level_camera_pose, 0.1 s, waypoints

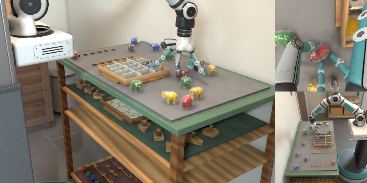R 183 474 1388, -4 100 -2, 42 4 91, 42, tips 0 -29 146, 112 -36 130, 17 24 146, -17 23 146, -109 -35 133. Base. Camera 522, 0 38 92, 100 0 0
R546619597496600498542504591042t500500500i500500500m500500500r500500500l500500500 B500500500

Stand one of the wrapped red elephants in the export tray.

R546618597496600498541503591032t500507500i501500499m497495500r504494500l496499496 B500499500
